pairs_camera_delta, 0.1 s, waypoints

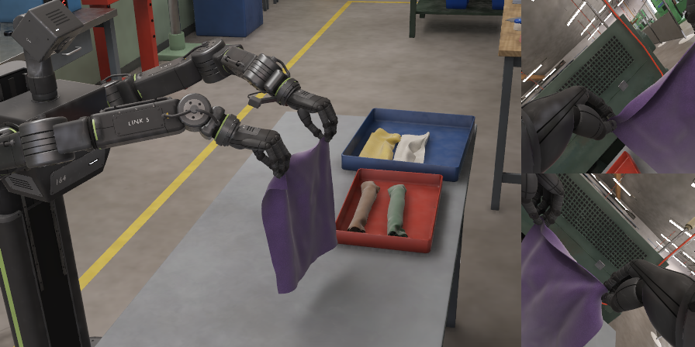R 37 -7 1438, 45 84 30, 87 -33 -37, 0, tips 12 40 102, 19 46 105, 3 44 104, -11 42 103, -23 43 92. L 139 -79 1586, 39 90 18, -74 19 64, 0, tips 14 -38 103, 18 -49 105, 3 -47 105, -11 -42 102, -24 -45 92. Base. Camera 1757, -5 -90 -43

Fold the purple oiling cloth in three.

R: position x=+8 y=+25 z=-4 rotation rx=-0.2 ry=+0.0 rz=-0.6 grip=+1 thumb thumb_x=+2 thumb_y=+8 thumb_z=-4 index index_x=-1 index_y=-9 index_z=-4 middle middle_x=+0 middle_y=-1 middle_z=-1 little little_x=+0 little_y=+1 little_z=+0 | L: position x=+5 y=+23 z=-2 rotation rx=-1.3 ry=-1.2 rz=-2.6 thumb thumb_x=+1 thumb_y=-11 thumb_z=-5 index index_x=-1 index_y=+9 index_z=-3 middle middle_x=+0 middle_y=+3 middle_z=-2 ring ring_x=+0 ring_y=+0 ring_z=+0 little little_x=+0 little_y=-1 little_z=+0 | base forward=+0 left=+0 turn_left=+0.1
